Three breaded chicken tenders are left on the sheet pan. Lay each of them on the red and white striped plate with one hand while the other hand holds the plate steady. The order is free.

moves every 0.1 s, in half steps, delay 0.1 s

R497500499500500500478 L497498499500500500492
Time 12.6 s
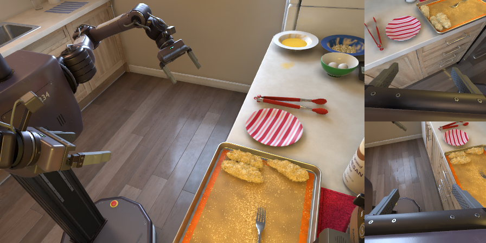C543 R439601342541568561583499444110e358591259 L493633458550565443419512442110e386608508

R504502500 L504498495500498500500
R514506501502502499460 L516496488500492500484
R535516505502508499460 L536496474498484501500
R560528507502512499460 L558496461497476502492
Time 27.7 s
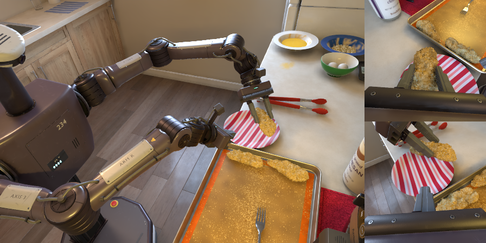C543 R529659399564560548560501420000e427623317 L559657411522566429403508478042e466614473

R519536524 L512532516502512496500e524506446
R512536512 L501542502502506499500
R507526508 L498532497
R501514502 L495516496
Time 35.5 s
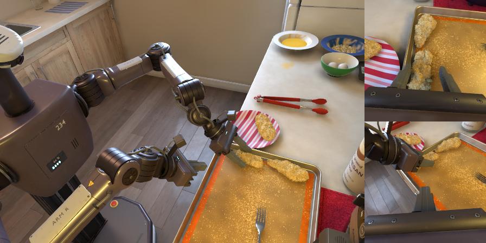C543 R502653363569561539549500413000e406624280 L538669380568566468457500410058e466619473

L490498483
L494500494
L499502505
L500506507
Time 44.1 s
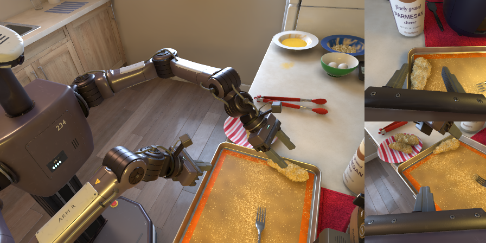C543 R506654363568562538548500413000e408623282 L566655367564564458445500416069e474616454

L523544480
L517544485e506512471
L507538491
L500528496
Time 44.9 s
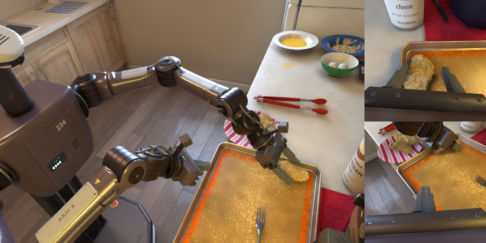C543 R506654363569562538549500413000e408623282 L571669362564564458445500416069e476621448

L486500485
L495500496
L501502506
L502506508
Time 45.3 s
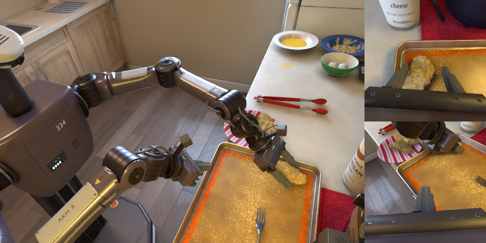C543 R506654363569562538548500413000e408624282 L570669360564564458445500416069e476621447

L500510504
hold
hold
hold
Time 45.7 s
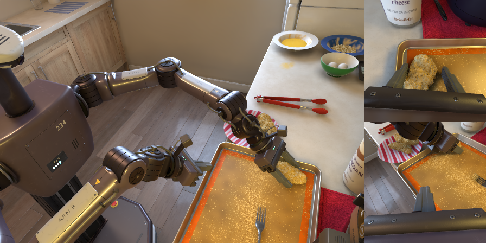C543 R506654363569562538548500413000e408624282 L570671361564564458445500416069e476622447

L498498501500500500490
R497498499 L498498501500500500490
L496498500500500500490
L496498500500500500490
L497498499500500500490
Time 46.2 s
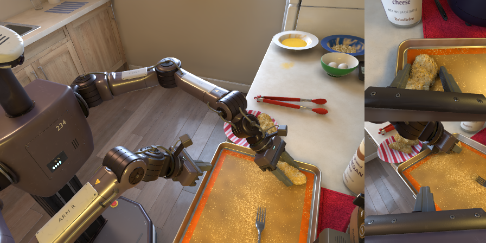C543 R506654363568562538549500413000e408624282 L570671361564564458445500416059e476622448

L497498499500500500490
L495498499500500500490
hold
L497498499500500500490
L497498499500500500490
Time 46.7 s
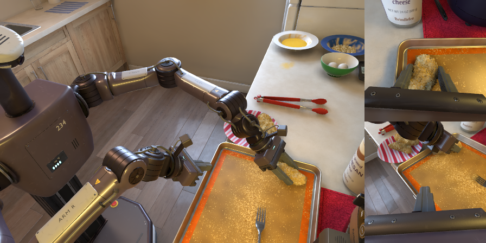C543 R506654363568562538548500413000e408624282 L570671361564564458445500416050e476622448

hold
hold
L497492499
L497482499500500500497
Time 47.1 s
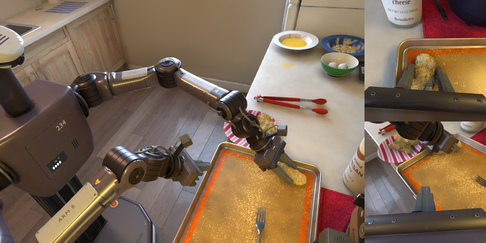C543 R506654363569562538548500413000e408624282 L570671361564564458445500416042e476622448

L497466499
L497448499
L495444499
L496458500
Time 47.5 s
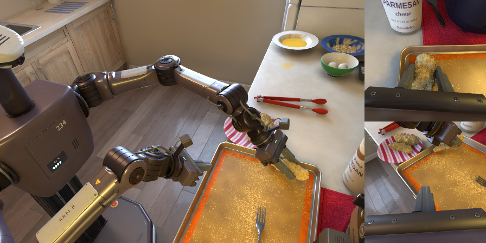C543 R506654363568562538548500413000e408624282 L570665361564564458445500416041e476619447

L497476499
L497490499
hold
hold
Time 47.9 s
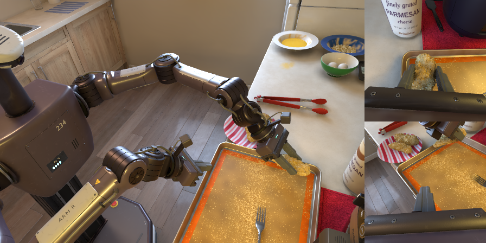C543 R506654363568562538548500413000e408624282 L570659361564564458445500416041e476617447

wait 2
L492496510500504500500
R498498501 L483496522500510500500
R504498511 L472494542498518501500
R511500526 L462492557499528503500
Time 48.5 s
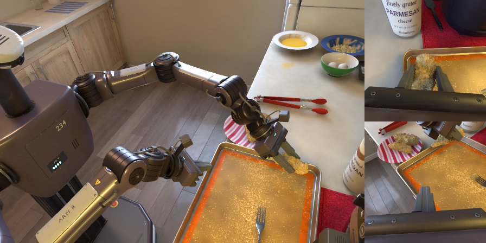C543 R506654363568562538548500413000e408624282 L569659363562565456442500418041e475617450

R525504550 L456492568500532504500
R539506570 L453494570499534505500
R546506582 L453496570499534505500
R550506589 L454494571499534505500
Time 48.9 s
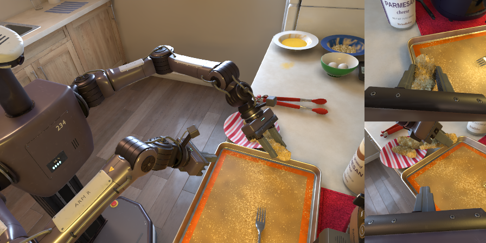C543 R512655373568562538549500413000e415623291 L560658377549566443426497433041e470618467

R551506591500500500500 L451492571499534505500
R549508587 L449492572500534504500
R543512577500500500500 L449492572500534504500
R537518562 L451492571499534505500
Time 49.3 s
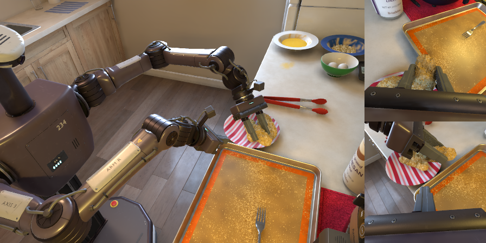C543 R524657393568563538549500413000e425621312 L550657393531566432411494454041e463619478

R528532539 L453494570499534505500
R520542518 L455496566500532504500
R512538505 L464504549500526504500
R504528502 L473516530499518503500
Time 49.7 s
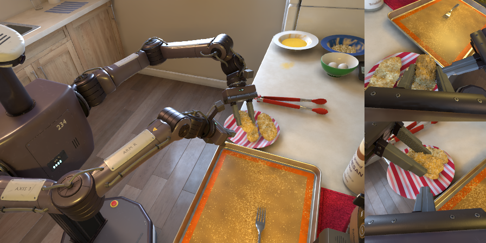C543 R531664403568563538549500413000e428623325 L541656409511566426403491478041e460617483

R500522500 L484526512
R497516499 L492530502501502502500
R496508500 L497532495
L498530492
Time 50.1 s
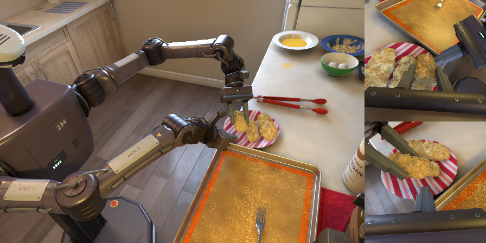C543 R532669404568563538549500413000e428626326 L537661413504566425402489486041e459618483

R495504496498500501500 L497528495
L496524498
L496522498
L497516499
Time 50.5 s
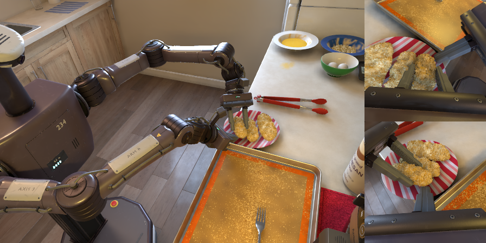C543 R532669404568562538549500413000e428626326 L537668412503566425402489486041e459620483

L497508499
hold
hold
L497498499502500499516
Le504494495
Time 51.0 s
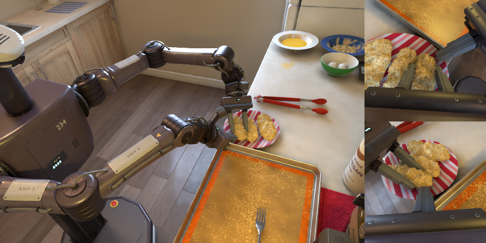C543 R532669404568562538549500413000e428626326 L537670412503566425402489486041e459621483

hold
hold
hold
hold
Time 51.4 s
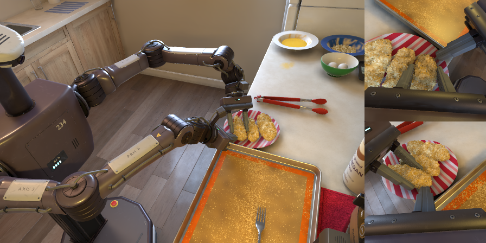C543 R532669404568562538549500413000e428626326 L537670412504567426402490486045e459620483

L497498499
L497486499
L497472502
L497456506
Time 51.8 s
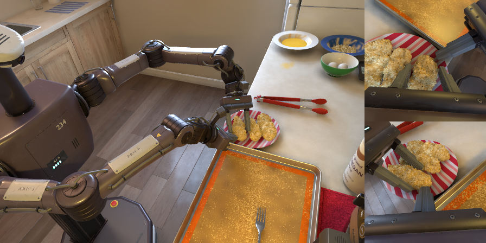C543 R532669404568562538549500413000e428626326 L538669412504567426402489486057e459620483

L496446509
L493444511500494500500
R495502496 L490450511500486500503
R492492495 L488472507501476497500
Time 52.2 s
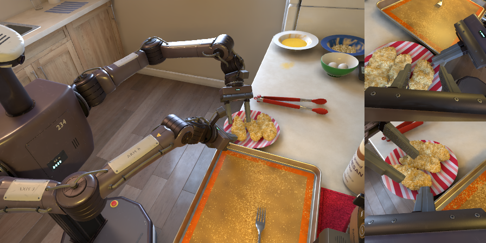C543 R532669404568562538549500413000e428626326 L537660414504567426402490485057e459617484

R487478494499500503510 L487494501502468496500
R478456487500502500506 L485502497501466497500
R466442478500502500516 L485502497501466497500
R444450461500504500500 L485502497501466497500
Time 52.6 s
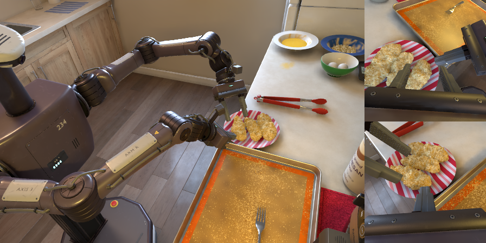C543 R530665402568563538548500413004e428624324 L535656415522567429407491463060e450621493

R427470448500506500519 L485502497501466497500
R421480440500506500500 L483504498501466497500
R418484439499506503540 L484504500502466496504
R417486442499506503500 L485504502501466497500
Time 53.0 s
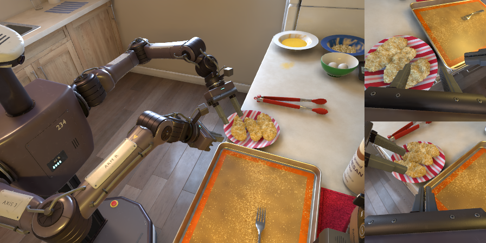C543 R516657392570563535545500411008e424622307 L532657415541567438420494440060e442624499

R417486442499508503533 L485502502501466497505
R417486442499508503500 L484504500502466499500
R419486441500506500515 L484504500503466498506
R425488444500506500500 L482504501502466496500
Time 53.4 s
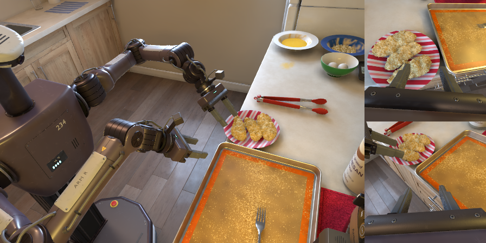C543 R499653379570564531540500408056e416621292 L529658415557567452438495421065e438625501

R434490451499506503503 L482504501501466497500
R450492467499504503500 L483504503502466499500
R470494481 L483504503503466498500
R486498492 L483504503502464496503
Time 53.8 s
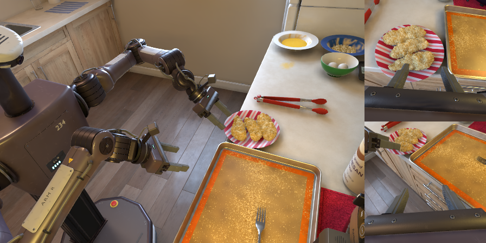C543 R485651369572564528537500407070e408621282 L526659416568566469461497408066e440624500

L480504502501464497500
R497500499500502500500 L480504502502466499500e548478463
L480504502502468499500e551468456
L483502498501474497500e541464459
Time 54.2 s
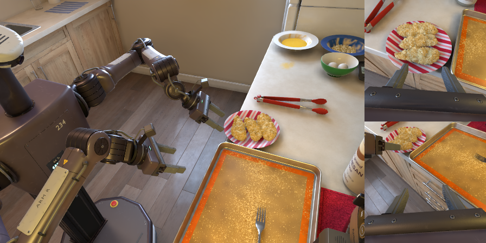C543 R484651368571564528536500407070e407621282 L522661417575565489486499401069e448621494

L487500501501480497500e527460468
L493496504
L497496502500496500500
L497500502
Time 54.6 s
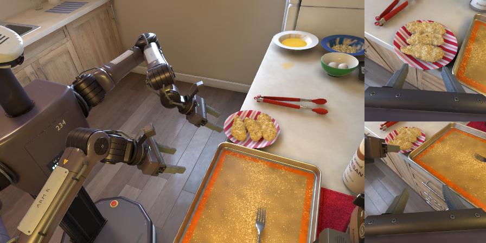C543 R483651368572564528536500407070e408621282 L520661417577564500501500400069e454614488

hold
hold
L499504498
L502514499
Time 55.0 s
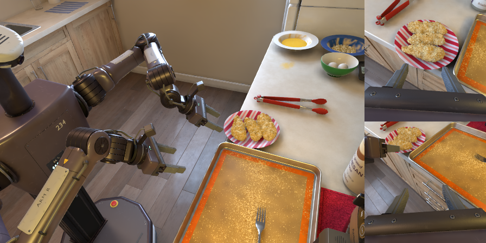C543 R484651368572564527536500407070e408621282 L520661417577564501501500400069e454614488

R497498499 L503530501
L504540500
L509534499
L513524499
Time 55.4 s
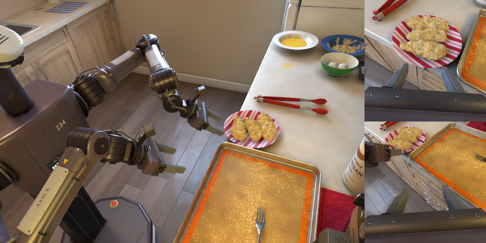C543 R483651368571564527536500407070e408621282 L522668417577564501501500400069e454616488

L518512499
L523502500
L531496501500502500500
L539498500
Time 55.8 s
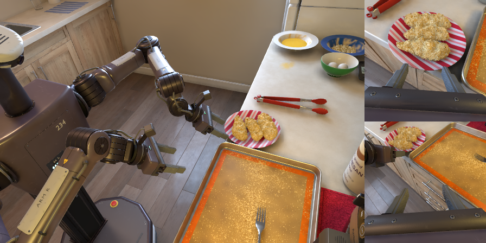C543 R483651368572564527536500407070e408621282 L526671417577564501501500400069e454618488

L550498498
L555498498
L553498499e517488481
L548498499e515488482
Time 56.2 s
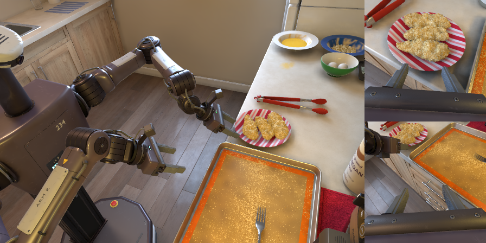C543 R483651368572564527536500407070e408621282 L537671417576564500501500400069e456618486

L535498500
L519498500
L506498499
hold
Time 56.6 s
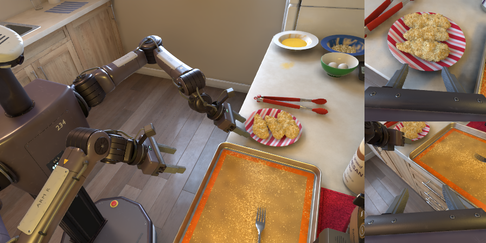C543 R484651368572564527536500407070e408621282 L545671417576564500500500400069e458616484

hold
L488494500
L477488500500500500503
L464470505500504500500
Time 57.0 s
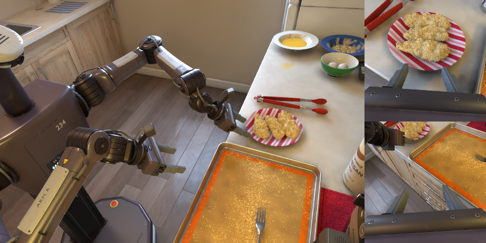C543 R484651368571564527536500407070e408621282 L545671417577564500500500400069e458616484

L453454511502508499507
L448436519500512500500
L451426524500516500507
L456428524500516500500
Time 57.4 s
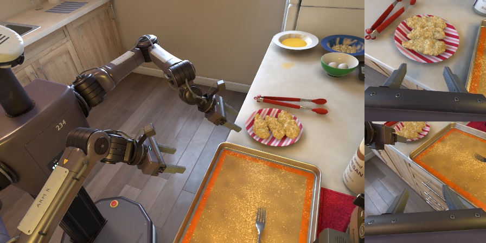C543 R483651368571564528536500407070e408621282 L536662420577564496495500400076e452617491

L463438520500514500500
L473456514500510500500
L482472508500506500500
L490486503500504500500
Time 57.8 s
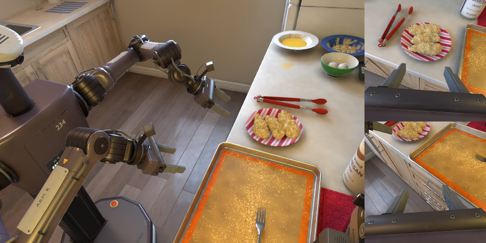C543 R483651368572564528536500407070e408621282 L528649425576564488484500401079e444620497

hold
hold
hold
hold
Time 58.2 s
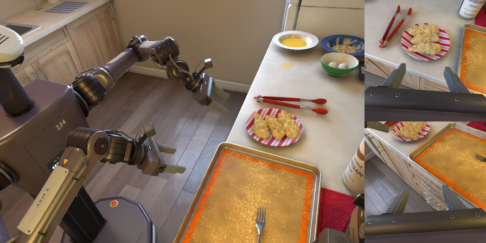C543 R484651368571564527536500407070e408621282 L527647425576564486483500402079e443620498

hold
hold
hold
hold
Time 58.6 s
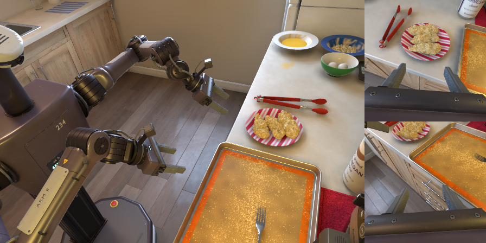C543 R483651368572564527536500407070e408621282 L527647425576564487483500402079e443620498

hold
hold
hold
hold
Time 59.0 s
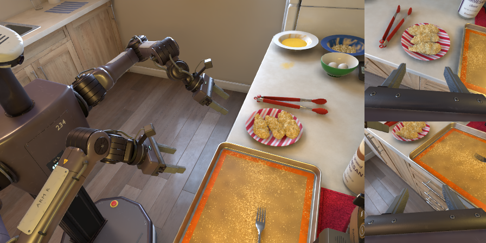C543 R484651368572564527536500407070e408621282 L527647425576564487483500402079e443620498

done
